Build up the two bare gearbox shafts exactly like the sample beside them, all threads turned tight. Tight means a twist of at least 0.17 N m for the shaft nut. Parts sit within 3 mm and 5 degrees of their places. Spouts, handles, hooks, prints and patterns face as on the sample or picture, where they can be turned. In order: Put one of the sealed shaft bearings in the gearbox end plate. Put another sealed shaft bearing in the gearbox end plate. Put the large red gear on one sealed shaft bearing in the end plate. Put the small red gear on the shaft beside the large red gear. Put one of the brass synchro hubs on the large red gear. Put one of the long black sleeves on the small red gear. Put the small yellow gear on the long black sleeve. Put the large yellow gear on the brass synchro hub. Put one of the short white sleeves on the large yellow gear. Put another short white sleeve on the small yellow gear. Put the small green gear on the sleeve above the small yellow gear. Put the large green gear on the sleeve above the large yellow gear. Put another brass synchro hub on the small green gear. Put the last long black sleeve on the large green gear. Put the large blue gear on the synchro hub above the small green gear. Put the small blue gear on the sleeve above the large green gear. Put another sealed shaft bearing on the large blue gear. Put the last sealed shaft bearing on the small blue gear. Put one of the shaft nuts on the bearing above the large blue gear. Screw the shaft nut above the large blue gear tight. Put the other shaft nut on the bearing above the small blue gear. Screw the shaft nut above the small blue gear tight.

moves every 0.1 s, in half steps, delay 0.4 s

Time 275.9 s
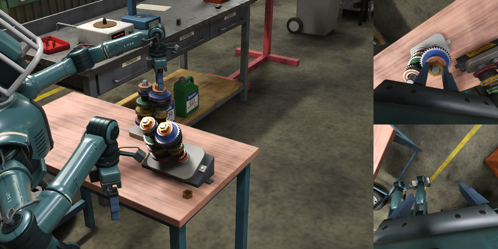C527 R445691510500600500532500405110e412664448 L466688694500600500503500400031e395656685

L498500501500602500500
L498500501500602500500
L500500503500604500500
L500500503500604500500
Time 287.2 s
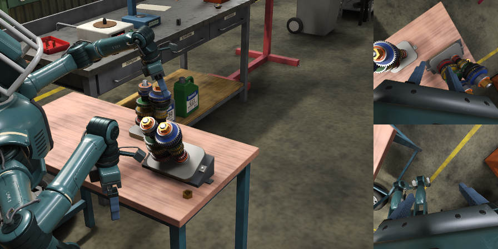C527 R445691510500600500532500405110e412664448 L476674644534594507519501402050e399650679

L519498402506482482500
L519498402508482481500
L519498402508480481500
L519498400509480482500
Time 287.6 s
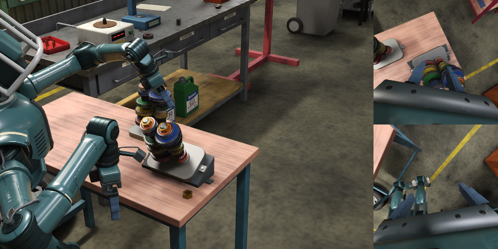C527 R445691510500600500532500405110e412664448 L480674623545588516533500405050e407647666

L518504401509482482500
L517520407509484482500
L516540418509484485500
L509570441505490491500
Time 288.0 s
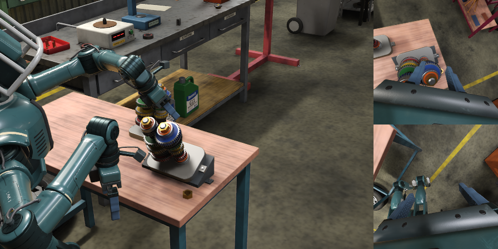C527 R445691510500600500532500405110e412664448 L484673602553580528546500411050e415643645

L504594466503496495500
L501606489502498499500
L499608496
L498608501
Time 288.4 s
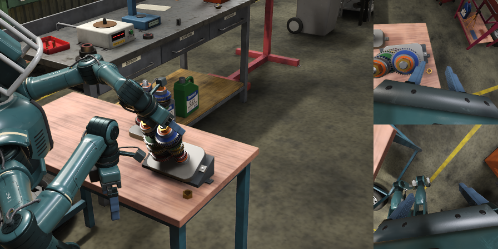C527 R445691510500600500532500405110e412664448 L487678584558572539556500417050e418645628

L498608504
L500606513
L502598524
L502578532
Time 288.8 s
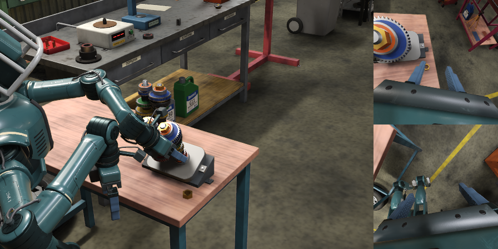C527 R445691510500600500532500405110e412664448 L488702580558570542558500419050e420659623

L501558530
L500536523
L501522514
L501510507
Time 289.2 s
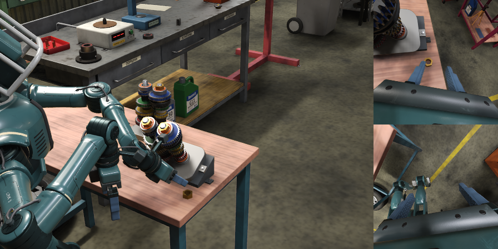C527 R445691510500600500532500405110e412664448 L488722583558569542558500419050e421668624

L499506506
hold
hold
L500500500
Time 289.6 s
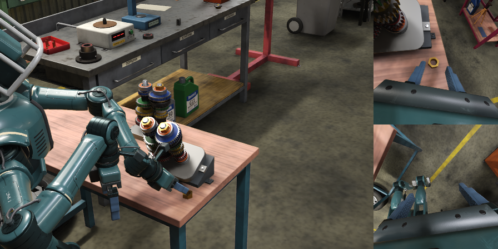C527 R445691510500600500532500405110e412664448 L488731588559569542558500419050e421672628

hold
L501500502
L507504505
L513508510500502500500
L522516518500504500500
L529524523500504500500
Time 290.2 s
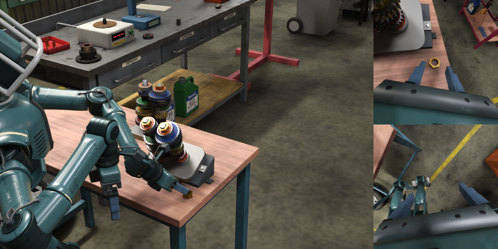C527 R445691510500600500532500405110e412664448 L488732588558570542558500419050e421673628

L524530520500504500500
L514532511
L505526503
L502518499
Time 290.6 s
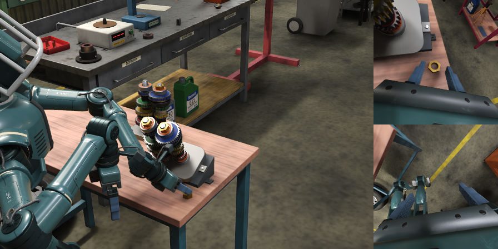C527 R445691510500600500532500405110e412664448 L493735592559570541557500418050e420675629

L500510500
hold
hold
L500498500500500500460
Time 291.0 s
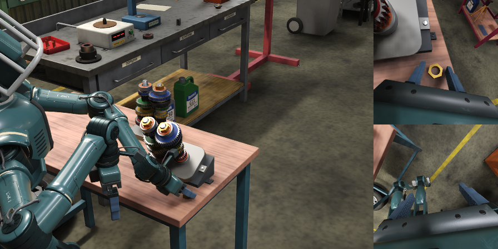C527 R445691510500600500532500405110e412664448 L495741593560570540556500417050e420678629

L500498500500500500460
L500500500500500500460
L500500500499500498462
hold
hold
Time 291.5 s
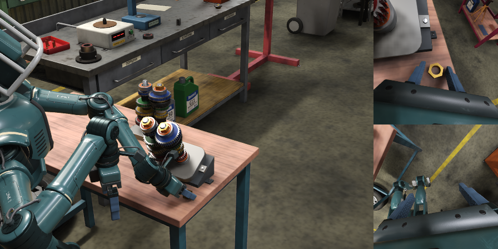C527 R445691510500600500532500405110e412664448 L495741594560570540556500417042e420678629

hold
hold
L495488497
L487472490
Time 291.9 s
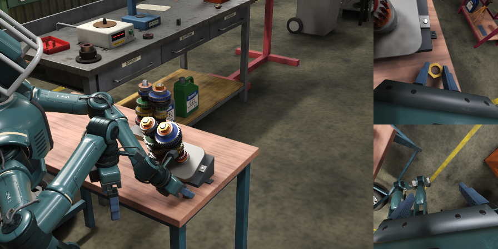C527 R445691510500600500532500405110e412664448 L495741594560569540556500417031e420678629

L468452480
L451436468
L451420468501500502500
L461406475
L477398485
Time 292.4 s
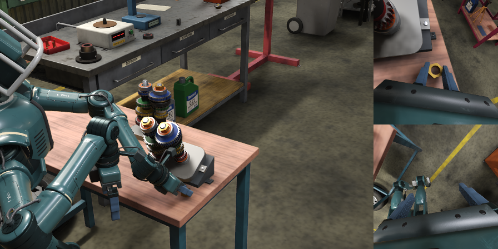C527 R445691510500600500532500405110e412664448 L491735591560569540555499417031e420675631

L491392495
L499390498
L503390500
L503390500
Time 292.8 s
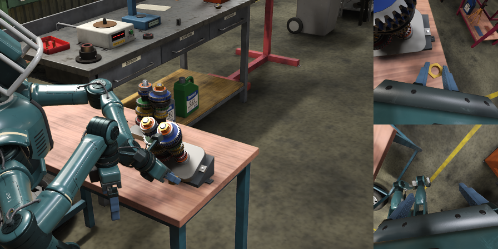C527 R445691510500600500532500405110e412664448 L483716585560570540555500417031e421664632

L501390504
L497394513
L494402528499498498500
L488432558499494498500
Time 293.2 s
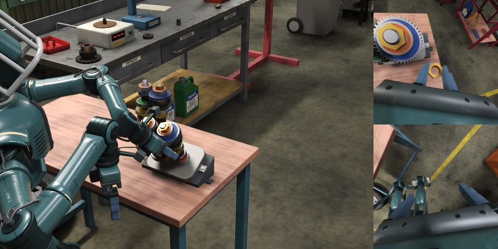C527 R445691510500600500532500405110e412664448 L482692585559570540555500417031e419651632

L480464586502492499500e478472572
L475490600501492502500e471474585
L473500604501490502500e468484588
L472504605500490500500
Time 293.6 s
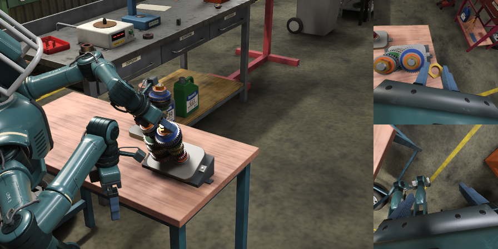C527 R445691509500600500532500405110e412664448 L481672592559570540557499418031e416642638

L473504604500490500500
L473504604501490502500
L473504604501490502500
L473502604500490500500
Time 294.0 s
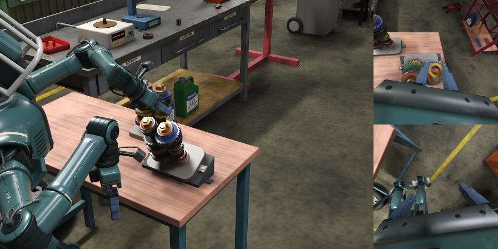C527 R445691510500600500532500405110e412664448 L475671614557569544562500421031e409638657

L473502604500492500500
L473502604500492500500
L473502604500490500500
L473502604500490500500e437512556
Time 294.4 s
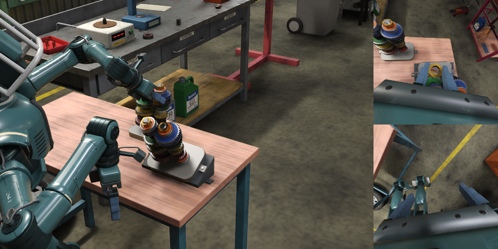C527 R445691510500600500532500405110e412664448 L469672637553570548567500426031e400640674

L475502603501492502500e437510549
L473500604501490502500e436512544
L473502604500490500500e437516540
L473502604502492499500
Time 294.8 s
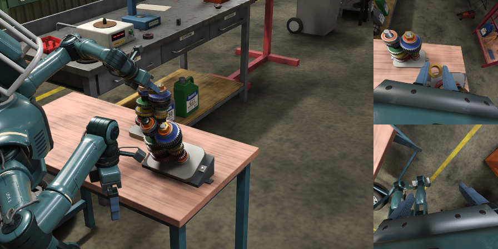C527 R445691510500600500532500405110e412664448 L463673660550570551572499431031e386644688

L473504604502492499500
L473502604500490500500
L476504597500490500500
L479514576
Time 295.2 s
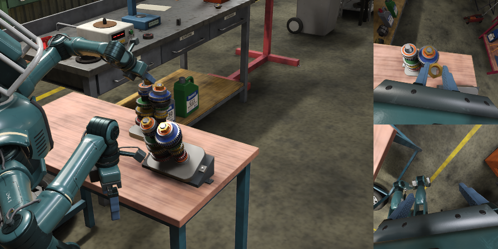C527 R445691510500600500532500405110e412664448 L458673680547570554576500435031e376646695

L486524553500496500500
L493526526
L498522510
L500516500
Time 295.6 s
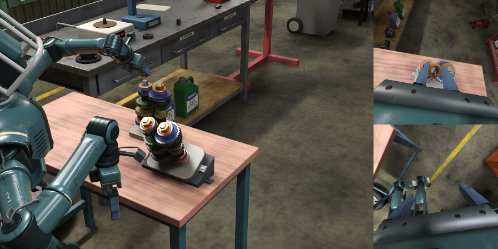C527 R445691510500600500532500405110e412664448 L452675703543570557580500440031e361652702

hold
L500504500
hold
L500500500
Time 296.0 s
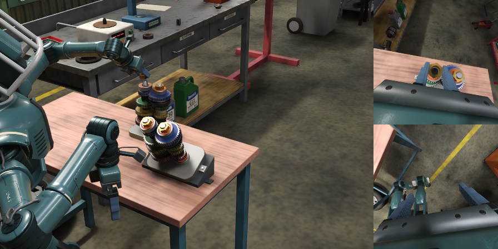C527 R445691510500600500532500405110e412664448 L451680706542570558581500441031e359654703

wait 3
L504504502
L508512504503500500500
L507520502
L503522500500500500500
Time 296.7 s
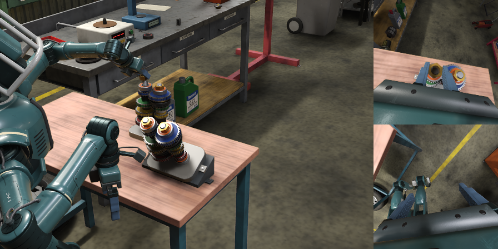C527 R445691510500600500532500405110e412664448 L451680706542570558581500441031e359655703

L500522500
L500520500
L500510500
hold
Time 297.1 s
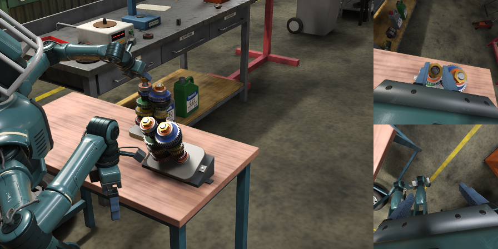C527 R445691510500600500532500405110e412664448 L453683707542569558581500441031e360656703

hold
L501504502500500500510
L501502502500500500515
L500498500497500503500
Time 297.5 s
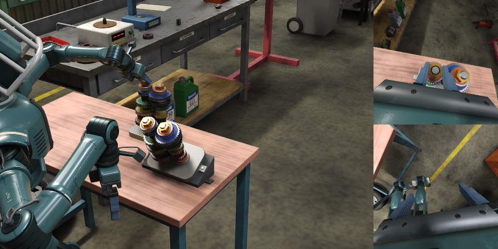C527 R444691510500600500532500405110e412664448 L453685707542570558581500441031e360656703

L499496498492500506500
L500498500485500510500
L500500500479500515500
L499500498474500519500
